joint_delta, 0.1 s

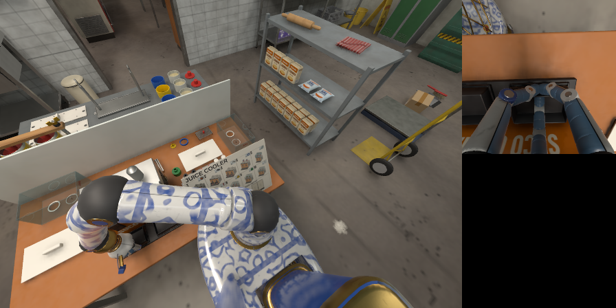R joints -61 62 7 88 -6 31 11, 251 469 45, -6 1 -100, 51 86 -2, 0, tips 0 -6 146, 6 3 145, -9 6 146. Torso joints 587. Base. Camera 1 117 878, 47 -27 -84, -49 -87 0

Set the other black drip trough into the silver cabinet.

R497507497484498514501519t500519487i476486481m525485481 B500500500
